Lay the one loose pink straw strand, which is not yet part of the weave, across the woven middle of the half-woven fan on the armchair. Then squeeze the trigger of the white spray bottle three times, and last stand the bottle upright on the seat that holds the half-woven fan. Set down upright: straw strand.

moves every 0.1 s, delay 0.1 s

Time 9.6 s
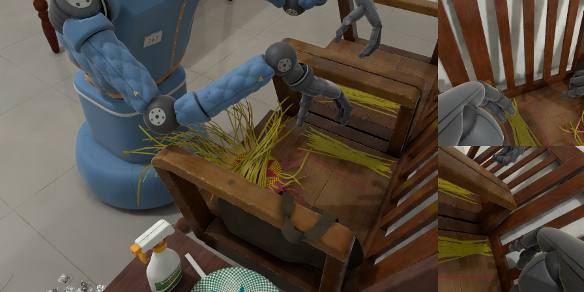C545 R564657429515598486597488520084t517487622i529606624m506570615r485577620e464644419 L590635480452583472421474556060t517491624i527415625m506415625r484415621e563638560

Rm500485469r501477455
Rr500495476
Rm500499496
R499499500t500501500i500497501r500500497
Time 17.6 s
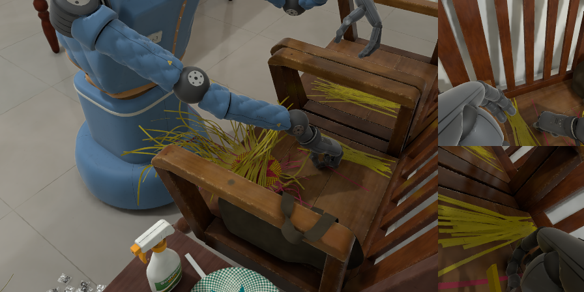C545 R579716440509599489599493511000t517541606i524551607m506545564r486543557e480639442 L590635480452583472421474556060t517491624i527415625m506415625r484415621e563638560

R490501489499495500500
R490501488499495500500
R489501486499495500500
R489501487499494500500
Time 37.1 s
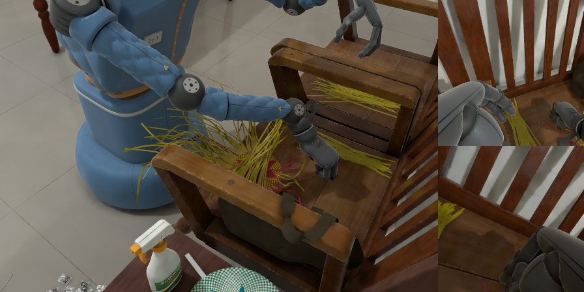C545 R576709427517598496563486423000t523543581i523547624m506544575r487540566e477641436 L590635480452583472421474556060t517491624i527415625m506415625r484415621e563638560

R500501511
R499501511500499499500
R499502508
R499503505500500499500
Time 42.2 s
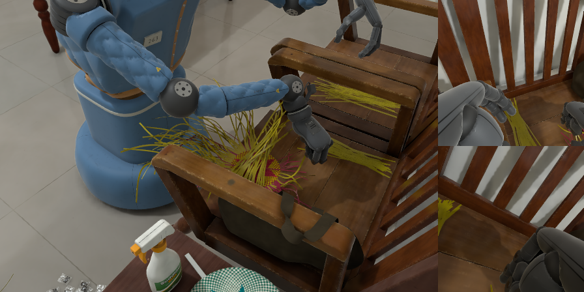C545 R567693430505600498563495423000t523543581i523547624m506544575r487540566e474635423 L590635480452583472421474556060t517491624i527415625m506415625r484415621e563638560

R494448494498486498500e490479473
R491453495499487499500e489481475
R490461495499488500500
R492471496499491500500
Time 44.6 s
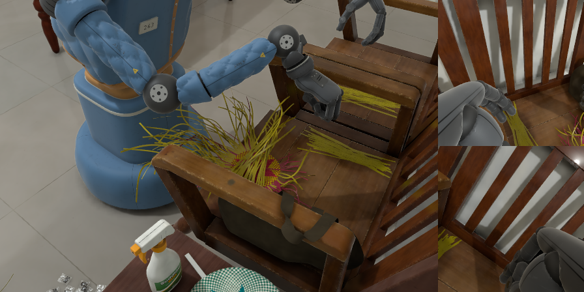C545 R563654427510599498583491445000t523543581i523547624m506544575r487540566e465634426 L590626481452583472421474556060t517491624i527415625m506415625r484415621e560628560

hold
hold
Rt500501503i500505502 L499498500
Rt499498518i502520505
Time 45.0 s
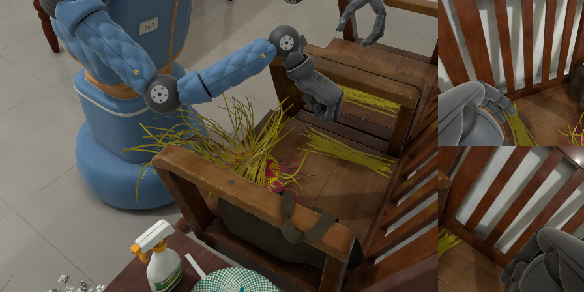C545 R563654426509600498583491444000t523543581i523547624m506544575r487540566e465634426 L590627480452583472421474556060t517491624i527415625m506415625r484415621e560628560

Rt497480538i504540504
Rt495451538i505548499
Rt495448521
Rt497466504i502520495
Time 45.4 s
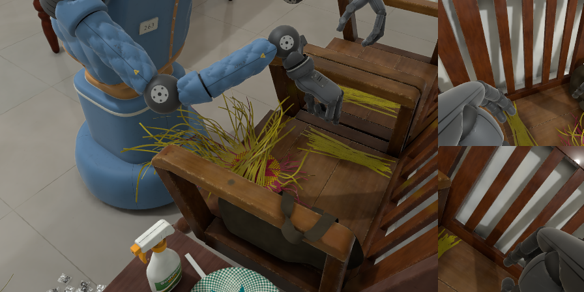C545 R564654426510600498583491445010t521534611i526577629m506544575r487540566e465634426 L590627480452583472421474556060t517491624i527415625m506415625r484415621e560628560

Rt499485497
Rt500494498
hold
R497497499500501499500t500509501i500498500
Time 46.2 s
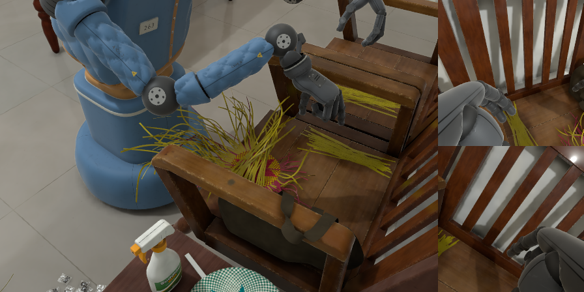C545 R561652425511599501581492441055t517498624i528595626m506544575r487540566e464635425 L590626480452583472421474556060t517491624i527415625m506415625r484415621e560628560

R468472478510511497500i500498499e481493471
R464472475510512496500i500498499e476490466
R462475474509513494500i500498499e473498474
R460481473508514494500t500507501i500493501m500500499e471507483
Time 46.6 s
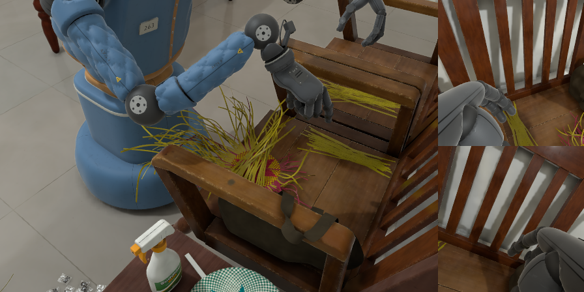C545 R548641416518598512570496428054t517499624i528596625m506544575r487540566e455633413 L590626480452583472421474556060t517491624i527415625m506415625r484415621e560628560

R458487471506515493500t499500500i500499500m500501500e468511486
R457490470505516492500i500500499m500500501e465512488
R457492470504516492500t500497499i500501499m500500501
R457492470504515492500
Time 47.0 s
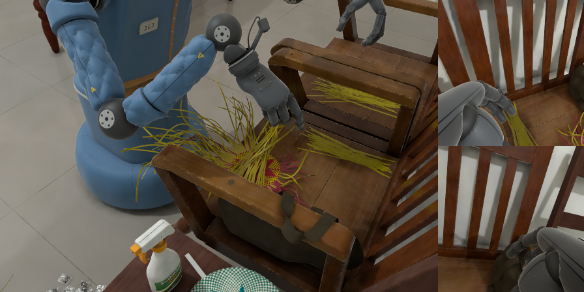C545 R533635405530594516554497416050t517502624i528592625m506544575r487540566e440638406 L590627480452583472421474556060t517491624i527415625m506415625r484415621e560628560

R457492470504515493500
R457492471504516493500
R458493472503516492500
R457496472503515491500
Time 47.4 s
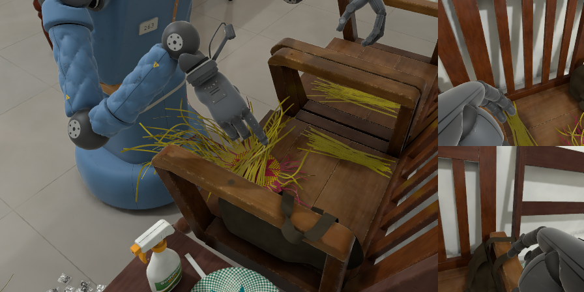C545 R514631391545588513532497405052t517500624i528593624m506544575r487540566e424642404 L590626480452583472421474556060t517491624i527415625m506415625r484415621e560628560

R456500474502515491500e458509504
R455504478501515491500
R454508481500515491500
R453512482499515491500
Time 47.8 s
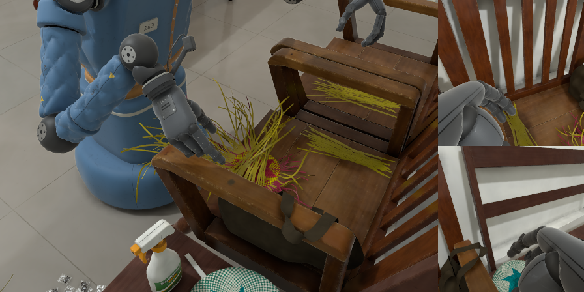C545 R493631378561579502505498400052t517500623i528593624m506544575r487540566e404647406 L590626480452583472421474556060t517491624i527415625m506415625r484415621e560628560

R452514483498514490500
R452515484497514490500
R453516484498515490500
R453517484498515490500
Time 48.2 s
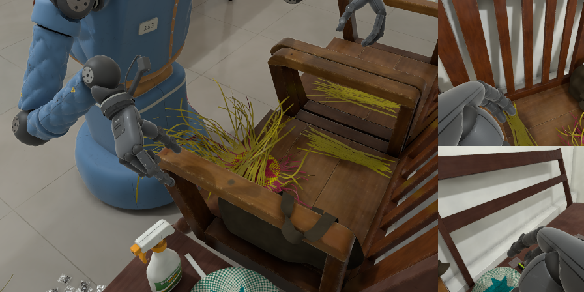C545 R472637370571569485483497402052t517500623i528593624m506544575r487540566e383654421 L590626480452583472421474556060t517491624i527415625m506415625r484415621e560628560

R453517484498514490500
R455515486498514491500e483509544
R461513487498513492500e490507537
R469510490498510493500e496506528
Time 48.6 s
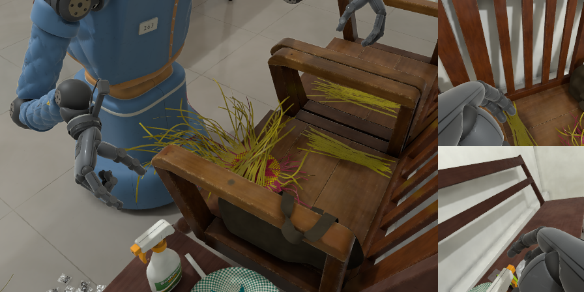C545 R451644362575557467462498408052t517500623i528593624m506544575r487540566e372659442 L590626480452583472421474556060t517491624i527415625m506415625r484415621e560628560

R479507493499507495500
R487504496499504497500
R494501499
hold
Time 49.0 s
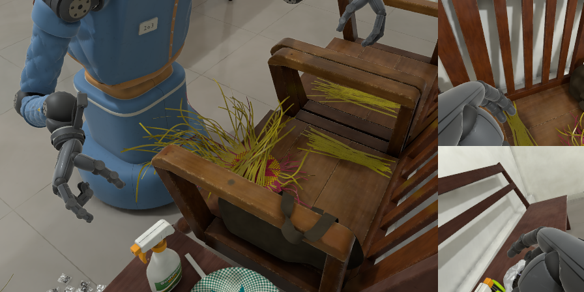C545 R441647358576550458451500413052t517500623i528593624m506544575r487540566e371661452 L590626480452583472421474556060t517491624i527415625m506415625r484415621e560628559

hold
hold
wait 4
R502503500500500498500
R503508500500500496500
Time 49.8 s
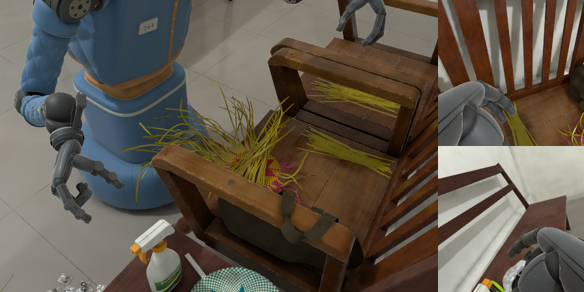C545 R441647358576550458451500413052t517500623i528593624m506544575r487540566e371661452 L590626480452583472421474556060t517491624i527415625m506415625r484415621e560628560

R504516499500500494500
R506522498500500492500
R508529497499499489500
R509532497499499488500
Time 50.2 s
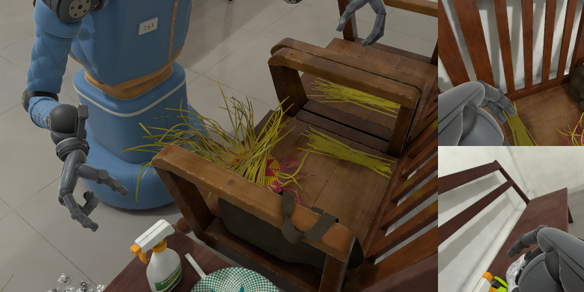C545 R443654357580543458452504413052t517500623i528593624m506544575r487540566e374664458 L590626480452583472421474556060t517491624i527415625m506415625r484415621e560628560

R508530497500499489500
R507525498500499490500
R504518499500500493500
R503511499500500495500
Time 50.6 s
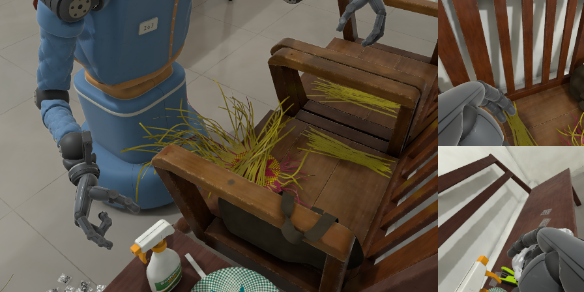C545 R448667356587528459455512412052t517500623i528593624m506544575r487540566e379666464 L590626480452583472421474556060t517491624i527415625m506415625r484415621e560628560

hold
R500500501
R499499501
hold
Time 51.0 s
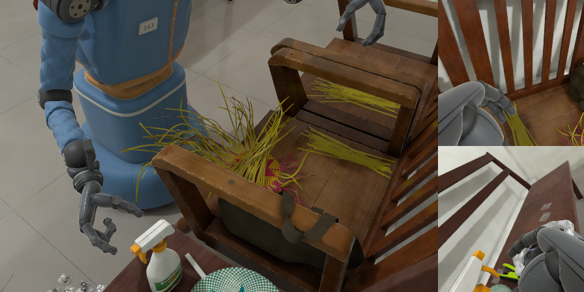C545 R449670355588524459455514412052t517500623i528593624m506544575r487540566e380667464 L590626480452583472421474556060t517491624i527415625m506415625r484415621e560628560

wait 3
R499498500
hold
R499499500
hold
hold
R502499498
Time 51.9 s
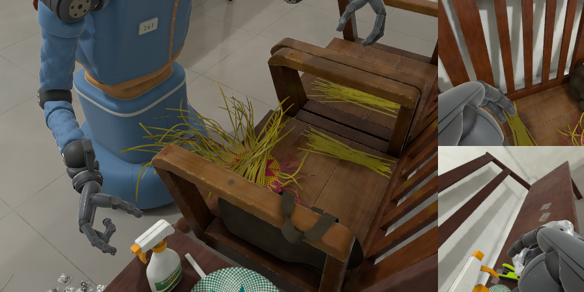C545 R448671355588525459455514412052t517500623i528593624m506544575r487540566e380667464 L590626480452583472421474556060t517491624i527415625m506415625r484415621e560628560

R506500496499500500500e504501492
R511502494499499500500e506502489
R514503492499498500500e511503487
R517504490500498500500
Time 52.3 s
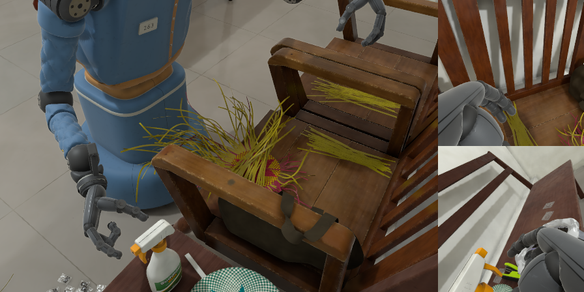C545 R451671353588524460456513411052t517500623i528593624m506544575r487540566e381667462 L590626480452583472421474556060t517491624i527415625m506415625r484415621e560628560

R518503490
R517503492500499500500
R516503494
R513502495
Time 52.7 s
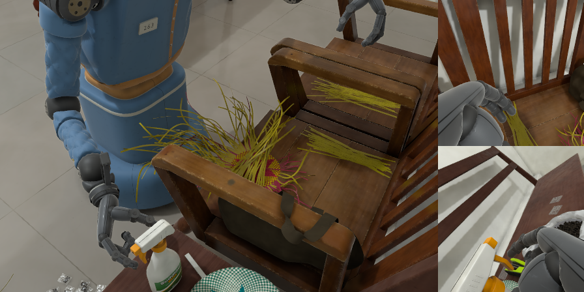C545 R459674349589524462458513410052t517500623i528593624m506544575r487540566e387668456 L590626480452583472421474556060t517491624i527415625m506415625r484415621e560628560

R510502496
R506500498
R503500499
R502499499
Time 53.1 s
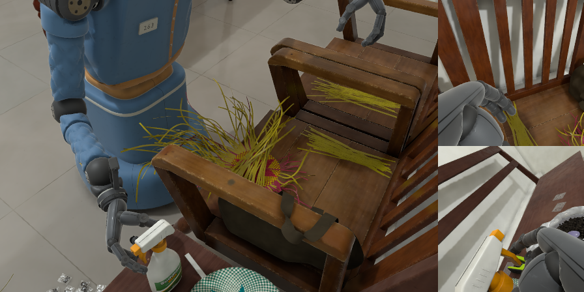C545 R464675347589524462458513410052t517500623i528593624m506544575r487540566e392669455 L590626480452583472421474556060t517491624i527415625m506415625r484415621e560628560

hold
hold
R499499501
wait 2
Rt500506500i499493500
hold
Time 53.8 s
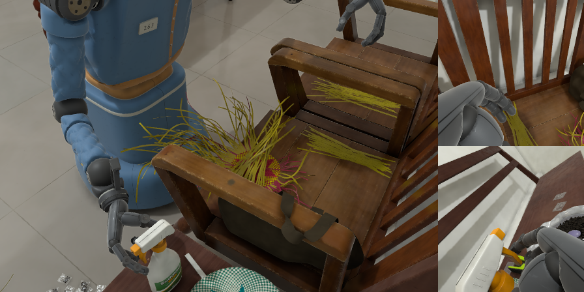C545 R465675347589524462458513410052t517500623i528592625m506544575r487540566e393669454 L590626480452583472421474556060t517491624i527415625m506415625r484415621e560628560

Rt500505500i500493500
Rt500505500i500494500
Rt500505500i500494500
Ri500494500
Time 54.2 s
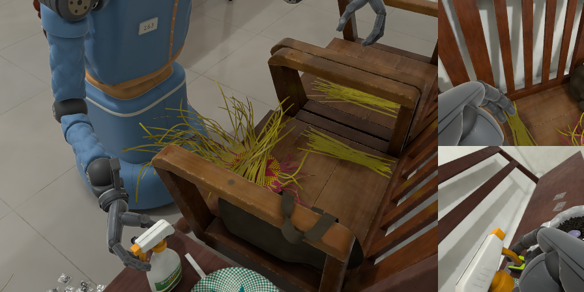C545 R464675347589524462458513410040t517507623i527583625m506544575r487540566e393669454 L590626480452583472421474556060t517491624i527415625m506415625r484415621e560628560

Rt500503500i500500501
Rt500503500
Ri500495500m500500499
Rt501512500i499483498m500500497r500500498
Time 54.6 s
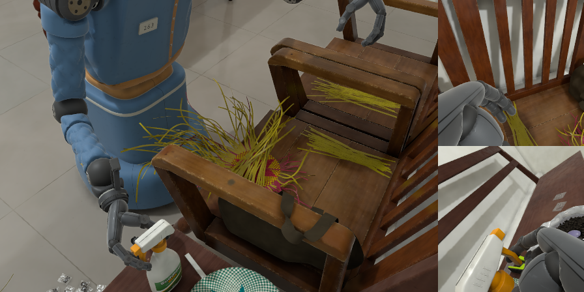C545 R464675347589524462458513410037t517510624i527582625m506544575r487540566e393669454 L590626480452583472421474556060t517491624i527415625m506415625r484415621e560628560

Rt501522498i498475495r500500497
Rt501526496i498475494m500500497r500500497
Rt501529494i498478494m500500497r500500497
Rt501529493i498482495m500500497r500500497
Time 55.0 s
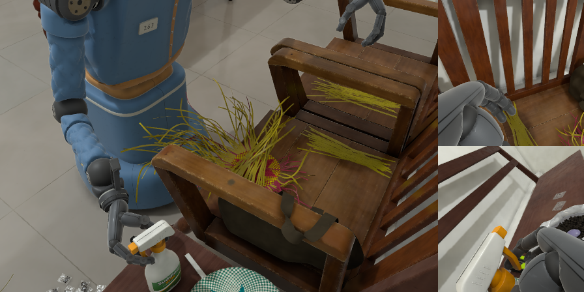C545 R465676347589524462458513410024t518516624i525568623m506544572r487540563e393669454 L590626480452583472421474556060t517491624i527415625m506415625r484415621e560628560

Rt501528493i499482495m500500497r500500497
R500498501m500500497r500500497
R500498502
R500499503t502526493m500500497r500501498
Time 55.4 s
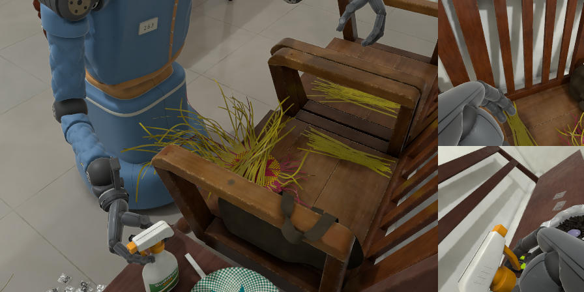C545 R465675347589524462458514410021t517519623i525568623m506544568r487540559e393669454 L590626480452583472421474556060t517491624i527415625m506415625r484415621e560628560

R500499503
R500500503m500500497r500501498
R501500503
hold
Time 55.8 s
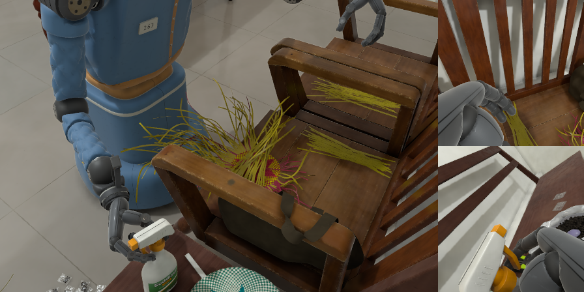C545 R465675348589524462458513410020t516519623i525568623m506544565r487542557e393670455 L590626480452583472421474556060t517491624i527415625m506415625r484415621e560628560

R501500502t503525494m500501499r500501499
hold
R500501501500500500500
hold
hold
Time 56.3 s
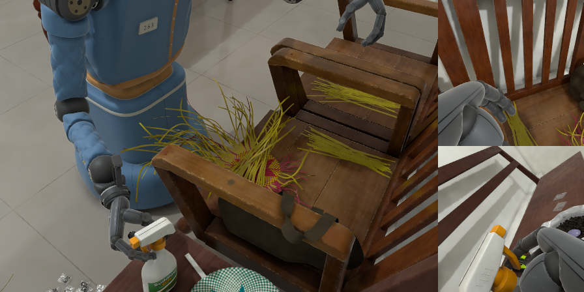C545 R465675349589524462458512410021t515519623i525568623m506545563r486543556e394670456 L590626480452583472421474556060t517491624i527415625m506415625r484415621e560628560

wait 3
Rt502513498i499490498
R499501500t501500500i500499500
R499501499t500499500i500501500
R499501498t500500499i500501500
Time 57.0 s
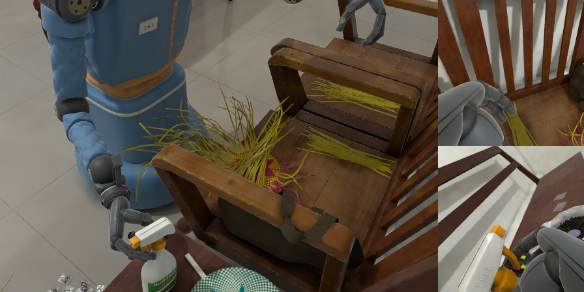C545 R465675348589524462458512410023t515517623i526569623m506545563r486543556e394670456 L590626480452583472421474556060t517491624i527415625m506415625r484415621e560628560

R499501499t500502500
R499501499t501502500i500498500
R499501499t502497500i501505501m500499504r500499504
R499501499t502492500i501513501m500498507r500499505
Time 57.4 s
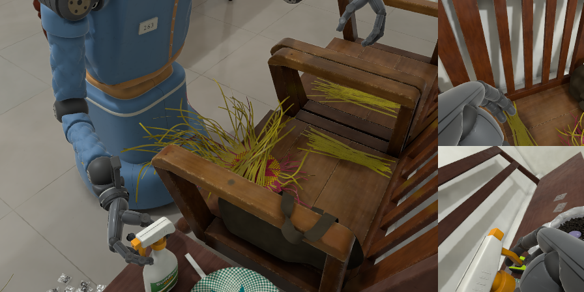C545 R465675347589524461458512410032t514512623i526575624m506545563r486543556e393670455 L590626480452583472421474556060t517491624i527415625m506415625r484415621e560628560

Rt503491500i502515500m500498507r500500506
Rt501494500i501513500m500500506r500499506
Rt501499500i501507500m500501505
Rt500501500r500499503
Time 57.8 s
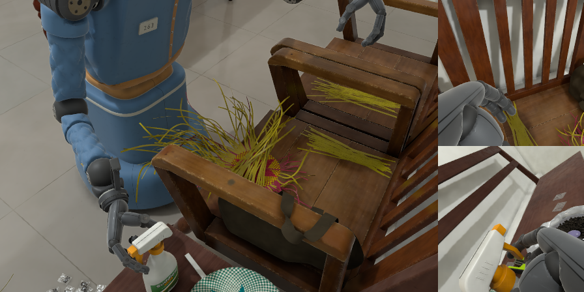C545 R464675347589524462458513410048t517503623i528592625m506543571r487542563e393670455 L590626480452583472421474556060t517491624i527415625m506415625r484415621e560628560

hold
Ri500498500r500500501
Ri500496500
R500497501i500496500
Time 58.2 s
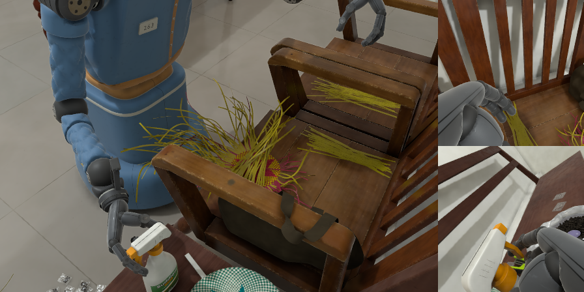C545 R464675347589524462458513410049t517504623i528595625m506544575r487541566e393670455 L590626480452583472421474556060t517491624i527415625m506415625r484415621e560628560

Ri500496500
Ri500496500
hold
Ri500497500
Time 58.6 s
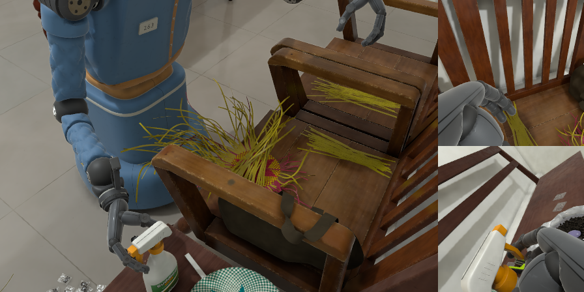C545 R465675347589524462458513410047t517504623i528590625m506544575r487541566e393670455 L590626480452583472421474556060t517491624i527415625m506415625r484415621e560628560

R499499499
R497499498
R496498498i500499501
R497498499
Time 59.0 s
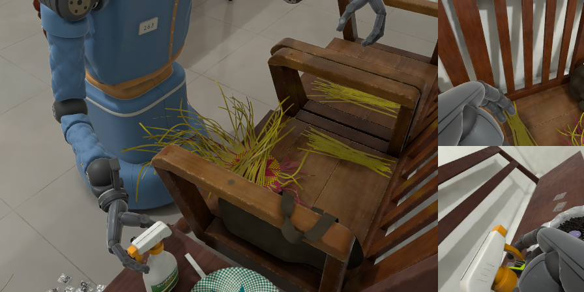C545 R464675347589524462458513410046t517504623i527588624m506544575r487541566e393669454 L590626480452583472421474556060t517491624i527415625m506415625r484415621e560628560

hold
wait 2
Rt500505500i500501500
Ri500502500
hold
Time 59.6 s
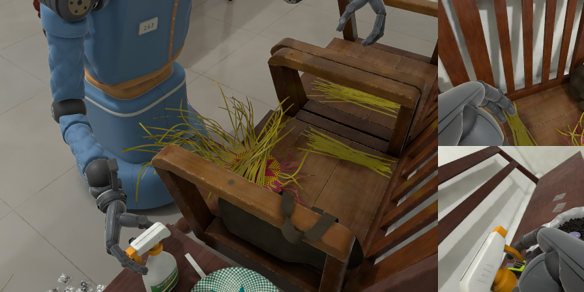C545 R464675346589524462458513410044t517507623i527589625m506544575r487541566e392669454 L590626480452583472421474556060t517491624i527415625m506415625r484415621e560628560

Rt500504500i500501500
Ri500501500
Rt499503500i500501500
Rt499503500i500501500
Rt500502500i500501500
hold
Rt500501500i500501500
Rt500501500
Ri500501500
Rt500498500i500499500
Rt500506500i499490501m500500499r500500499
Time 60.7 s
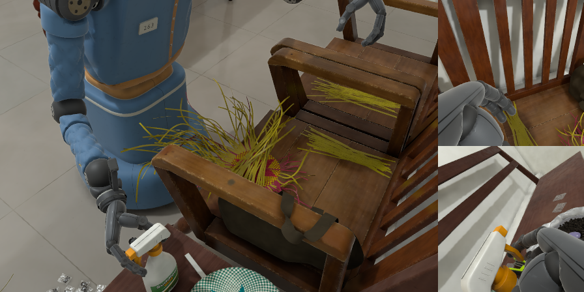C545 R464675346589524462458513410039t517513623i528593625m506544575r487541566e392669454 L590626480452583472421474556060t517491624i527415625m506415625r484415621e560628560

Rt500501500i500497500m500500501r500500501
Ri500503499m500500501
Rt501500500i500499500
Rt501511499i499487500m500500497r500500498
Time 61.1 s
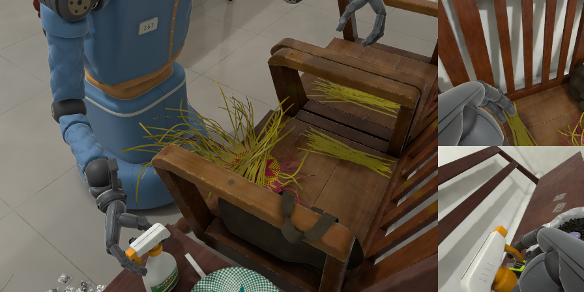C545 R464675346589524462458513410037t517515624i528592625m506544575r487541567e392669454 L590626480452583472421474556060t517491624i527415625m506415625r484415621e560628560

Rt501521496i498475499r500500497
Rt501522495i498476498m500500497r500500497
Rt502526493i498476496m500500497r500500497
Rt502529493i498479496m500500497r500500497
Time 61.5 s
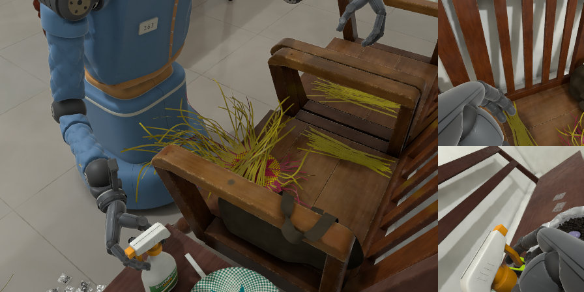C545 R464675346589524462458513410024t517520623i526578625m506544572r487541564e392669454 L590626480452583472421474556060t517491624i527415625m506415625r484415621e560628560

Rt502529492i499480495m500500497r500500497
R500498501t502528492i499481496m500500497r500500497
R500499502m500500497
R501499503m500500497r500501497
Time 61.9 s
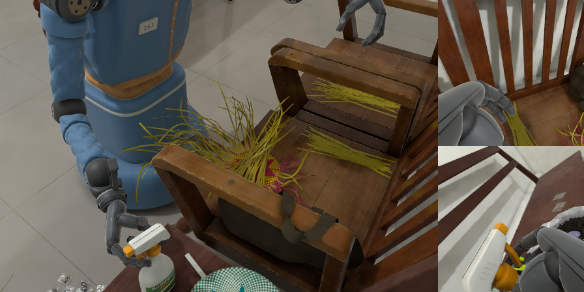C545 R464675346589524462458513410019t517524623i526574624m506544568r487541560e392669454 L590626480452583472421474556060t517491624i527415625m506415625r484415621e560628560

hold
R500500502m500500497r500501498
R500500503
R500500503
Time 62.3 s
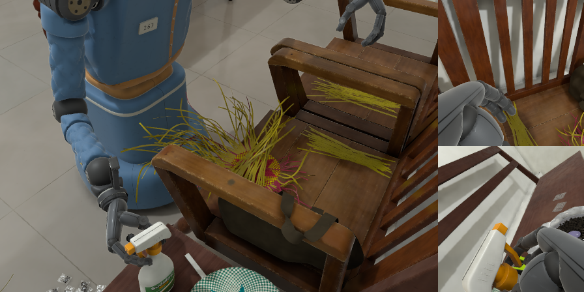C545 R464675347589524462458513410019t516524623i526574624m506544564r487542557e393669455 L590626480452583472421474556060t517491624i527415625m506415625r484415621e560628560

hold
R500501502
hold
hold
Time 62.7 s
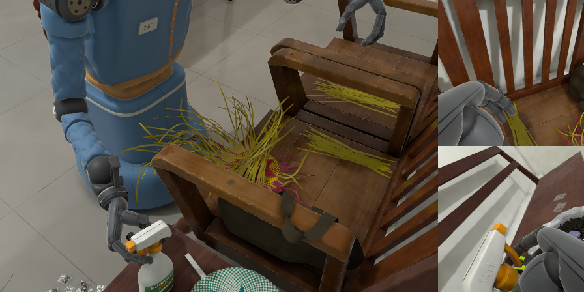C545 R464674348589524462458512410018t515525623i526574624m506544563r487542557e393670455 L590626480452583472421474556060t517491624i527415625m506415625r484415621e560628560

hold
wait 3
R499502500t502514497i499491499
R499502499t501500500i500499500
R499501498t500499500i500501500
